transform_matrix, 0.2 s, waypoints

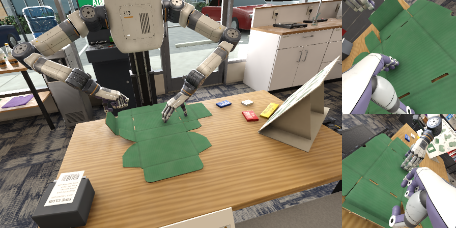R 369 -186 98, 1 10 -99, 2 99 10, 28, tips 15 18 106, 16 77 107, 6 43 74, -10 40 66, -22 39 60. L 403 85 15, 2 -4 -100, -1 100 -4, 96, tips 14 13 122, 21 -106 124, 5 -105 126, -13 -107 122, -28 -104 102. Base. Camera 1178 -124 528, -83 20 -53, 28 96 -7
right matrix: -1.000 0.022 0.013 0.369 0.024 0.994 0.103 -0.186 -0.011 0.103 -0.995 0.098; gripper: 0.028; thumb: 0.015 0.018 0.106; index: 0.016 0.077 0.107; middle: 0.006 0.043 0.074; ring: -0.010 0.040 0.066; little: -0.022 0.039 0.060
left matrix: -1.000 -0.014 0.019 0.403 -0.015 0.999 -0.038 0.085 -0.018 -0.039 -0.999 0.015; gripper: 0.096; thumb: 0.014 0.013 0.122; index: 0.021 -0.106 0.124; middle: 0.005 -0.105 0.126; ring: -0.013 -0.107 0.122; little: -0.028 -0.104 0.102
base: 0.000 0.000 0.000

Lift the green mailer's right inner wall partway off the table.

right matrix: -1.000 0.022 0.007 0.413 0.023 0.994 0.104 -0.194 -0.005 0.104 -0.995 0.102; gripper: 0.029; thumb: 0.016 0.016 0.106; little: -0.021 0.039 0.060
left matrix: -1.000 -0.015 0.002 0.401 -0.015 1.000 -0.020 0.090 -0.002 -0.020 -1.000 -0.001; gripper: 0.088; thumb: 0.016 0.008 0.123; index: 0.022 -0.105 0.125; middle: 0.005 -0.094 0.128
